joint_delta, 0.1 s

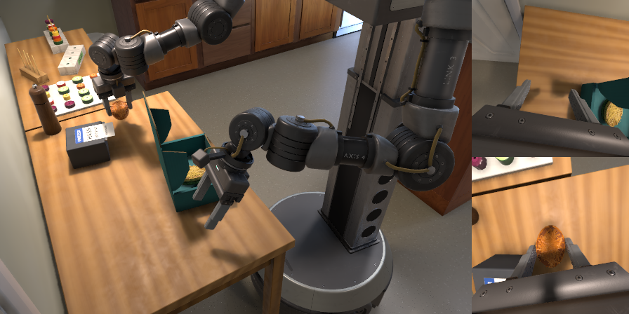R joints 35 1 -9 51 50 -83 36, 607 -329 73, 4 -19 -98, -98 -19 0, 56. L joints 5 17 -21 108 -23 -76 48, 500 210 115, 51 -1 -86, -2 -100 0, 76. Torso joints 858. Base. Camera 625 727 707, -27 -71 -65, -93 37 -2

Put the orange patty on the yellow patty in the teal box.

R426514475643519470438496 L499501499503501499501500 B500500500
